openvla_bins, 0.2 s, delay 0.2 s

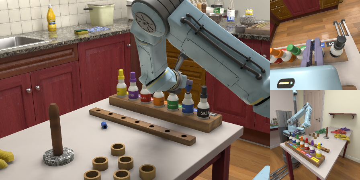R 183 -27 1204, 63 6 77, 76 18 -63, 6. Camera 506, -3 -95 -31

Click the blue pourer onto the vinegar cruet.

128 139 132 128 128 128 0
